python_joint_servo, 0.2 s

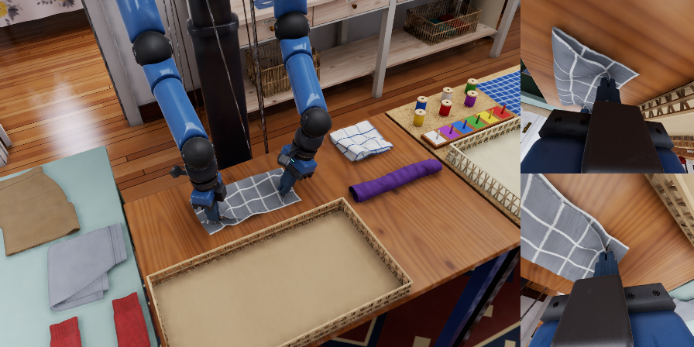R joints -15 22 52 0 -74 -50, 511 -92 33, 0 0 -100, 91 -42 0, 2. L joints -2 7 69 25 -74 114, 461 115 35, 5 -40 -91, 88 45 -15, 2. Torso joints 835. Base. Camera 1243 -28 872, -71 7 -70, 17 98 -7
right.servo_j([-0.270, 0.376, 0.900, 0.008, -1.289, -0.868])
right.gripper.move(0.002)
left.servo_j([-0.030, 0.130, 1.196, 0.428, -1.300, 1.998])
left.gripper.move(0.002)
torso.move(0.835)
base.move(0.000, 0.000, 0.000)

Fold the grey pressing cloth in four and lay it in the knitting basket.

right.servo_j([-0.272, 0.394, 0.856, 0.009, -1.259, -0.868])
right.gripper.move(0.000)
left.servo_j([-0.024, 0.142, 1.160, 0.438, -1.273, 1.996])
left.gripper.move(0.001)
